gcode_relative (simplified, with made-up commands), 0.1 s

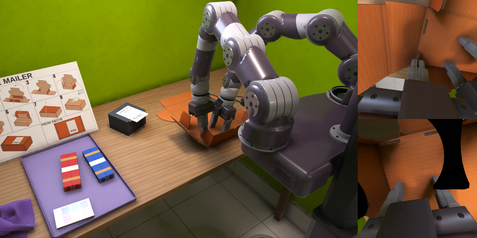R 441 2 17, 0 21 -98, 100 1 0, 64. L 423 97 67, -21 -1 -98, 3 -100 0, 3. Base. Camera -356 729 790, 69 -46 -56, -54 -84 2

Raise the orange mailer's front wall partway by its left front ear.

T2 G91 G1 X0.0 Y0.0 Z0.0 A0.0 B0.0 C0.0 S30.0
